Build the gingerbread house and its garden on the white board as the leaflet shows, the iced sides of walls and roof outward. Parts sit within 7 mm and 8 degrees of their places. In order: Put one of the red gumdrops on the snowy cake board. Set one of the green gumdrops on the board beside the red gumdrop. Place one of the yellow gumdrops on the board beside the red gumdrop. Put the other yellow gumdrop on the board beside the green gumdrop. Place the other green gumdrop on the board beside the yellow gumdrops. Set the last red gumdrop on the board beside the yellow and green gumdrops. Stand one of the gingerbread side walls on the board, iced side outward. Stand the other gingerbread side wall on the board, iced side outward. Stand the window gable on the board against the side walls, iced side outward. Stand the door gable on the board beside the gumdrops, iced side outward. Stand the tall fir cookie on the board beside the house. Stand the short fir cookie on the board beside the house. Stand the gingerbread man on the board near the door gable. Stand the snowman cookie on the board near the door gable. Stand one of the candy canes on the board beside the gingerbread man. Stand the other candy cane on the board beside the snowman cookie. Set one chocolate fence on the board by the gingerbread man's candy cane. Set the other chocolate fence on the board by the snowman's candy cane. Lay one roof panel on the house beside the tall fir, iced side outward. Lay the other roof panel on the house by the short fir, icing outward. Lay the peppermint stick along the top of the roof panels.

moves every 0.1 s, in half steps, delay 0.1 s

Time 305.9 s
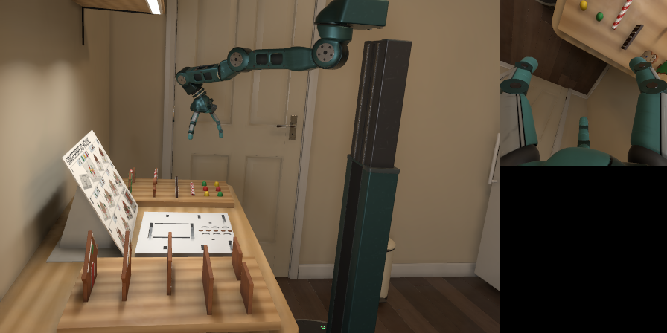C514 R453580715500600500401500488148t500416653i573542653m427542653e491502684

hold
R496504496499496502500t500506500i495497500m505497500
R486510488498488504500t500512500i490494500m510494500
R472520475495478506500t500511500i490494500m510494500
R462530464494468508500t500509500i491495500m509495500
R458536455493460510500t500506500i491495500m509495500e499566466
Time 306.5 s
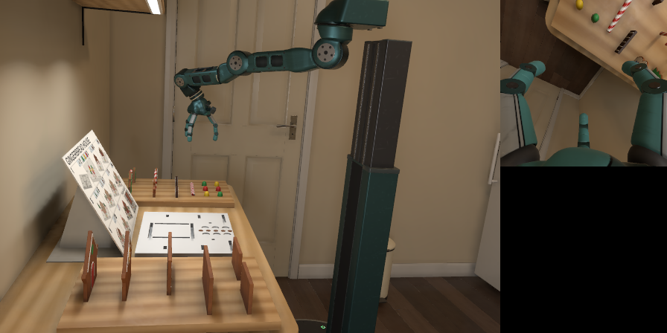C514 R447585710496600496404495473125t500429653i561535653m439535653e490508680

R459538447493456510500t500505500i491495500m509495500e506580461
R466536443493456510500t500505500i491495500m509495500
R473534442496454509500t500507500i491495500m509495500
R480530446496456507500t500508500i490494500m510494500
R485526448496458507500t500508500i490494500m510494500
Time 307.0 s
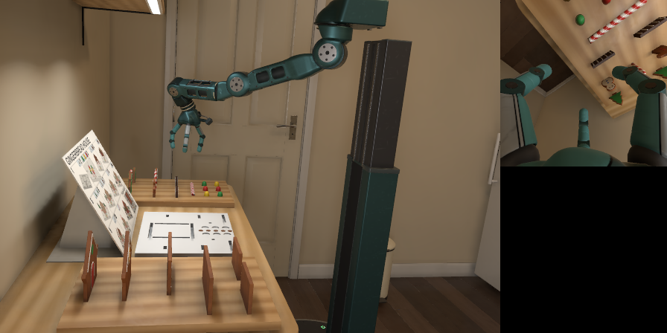C514 R439594694492599488425486436097t500439653i547527653m453527653e492527669

R491522455497464505500t500508500i490494500m510494500
R497518465498472504500t500508500i490494500m510494500
R499510475499480502500t500508500i489494500m511494500
R499506484499488502500t500509500i489494500m511494500
R499504493499494502500t500512500i489493500m511494500
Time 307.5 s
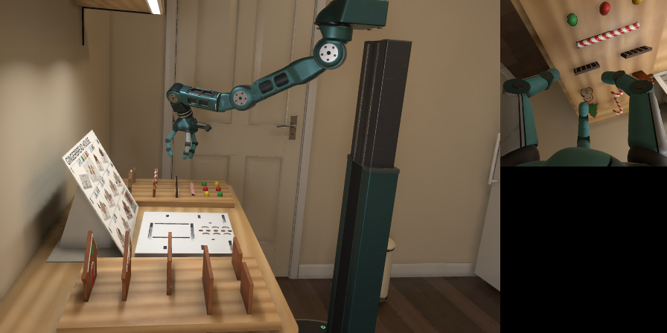C514 R437598685492598484443483420064t500452653i532518653m468518653e496536663

R499502497t500512500i495497500m505497500
Rt500513499i495497499m505497499
Rt500513499i496498499m504498499
Rt500504499i492496498m507496498
Rt500512495i480489491m520489491
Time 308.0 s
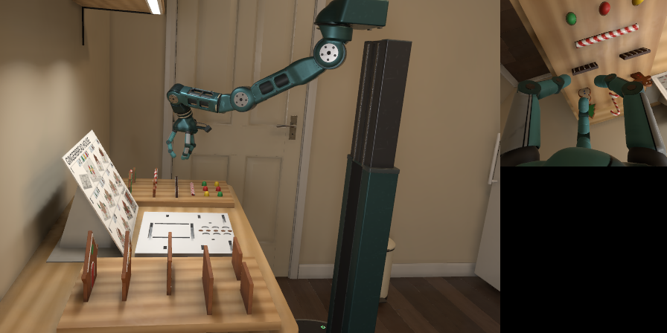C514 R437598685492598484444482419038t500470652i523513652m477513652e496537663

Rt500503500i500500501m500500501
Rt500508498i494496497m506496497
Rt500498503i510506504m490506504
R504504497503496499500
R511508492503490499500m493504503
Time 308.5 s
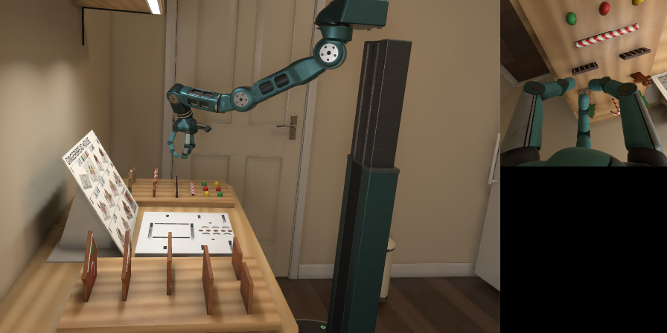C514 R438599685492598485445483419031t500475652i520511651m480512651e496537663

R520516481503480499500
R530522475505470498500
R542528469508462497500
R548530466510458498500
R552532463512456499500
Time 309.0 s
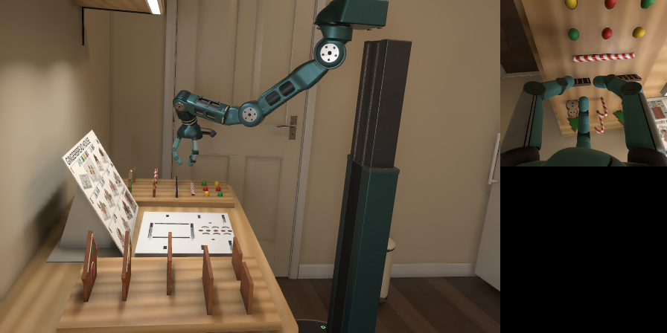C514 R447605678498599489471489405036t500474653i523513652m477513652e507553655

R554532462512456499500
R553532464509460500500
R551530469509464500500
R543526477506468501500
R534522481504474500500
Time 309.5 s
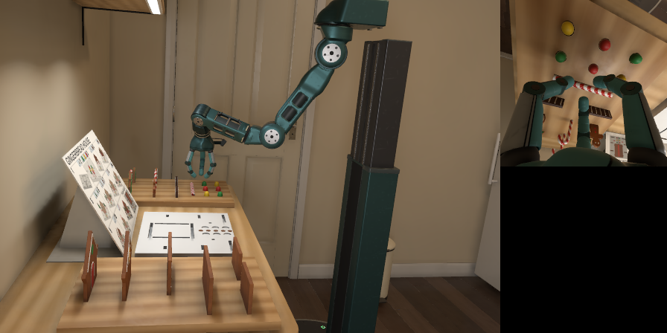C514 R461613669500600498507498400036t500474653i523513652m477513652e527568648

R523516485504482500500
R513510491502490501500
R506506496500496500500
R503502499500498500500
hold
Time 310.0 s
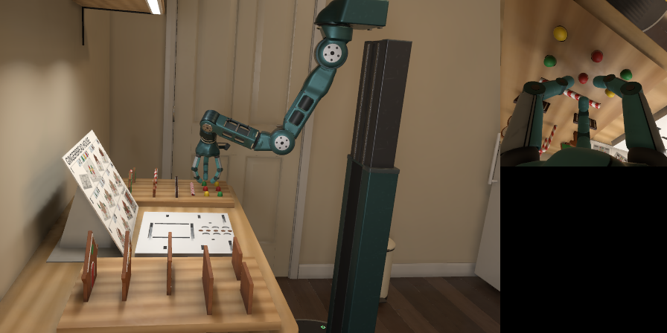C514 R465616667500600500517500401036t500474653i523513652m477513652e532570646

hold
hold
R500514500
R497528501500502500500
R497532501
R498526499
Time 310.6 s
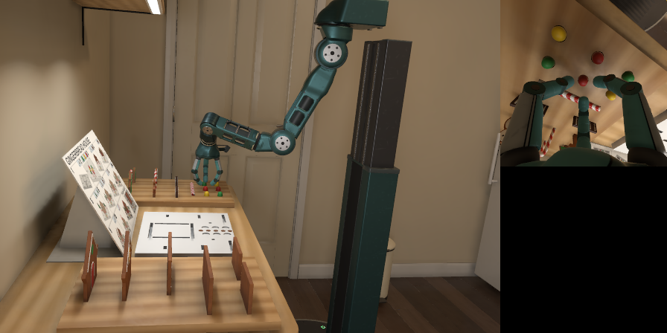C514 R464620667500600500516500401036t500474653i523513652m477513652e532571646

R500520500
R500512500
hold
hold
R500500500t500503500i498499500m502499500
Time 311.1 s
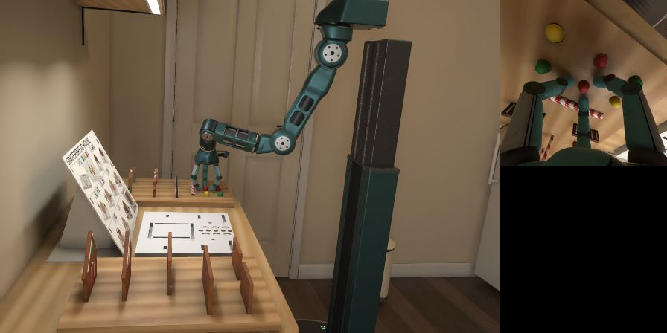C514 R464623667500600500516500401036t500474653i523513652m477513652e533571646

Rt500506500i496498500m504498500
Rm504498500
Rt500506500i496498500m504497500
Rt500506500i496498500m504497500
Rt500506500i496498500m504497500
